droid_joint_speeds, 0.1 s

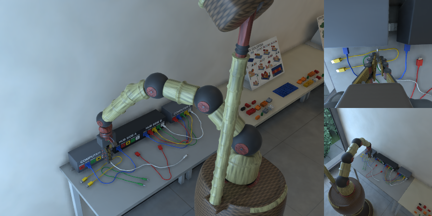R joints -29 51 30 60 0 39 23, 648 338 54, 0 -1 -100, 10 -99 1, 10. Torso joints 344. Base. Camera -592 879 1423, 65 -46 -61, -57 -82 3

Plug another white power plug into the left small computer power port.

[0.00, 0.00, 0.00, -0.01, 0.00, 0.00, 0.00, 0.95, 0.000, 0.000, 0.000, 0.00]
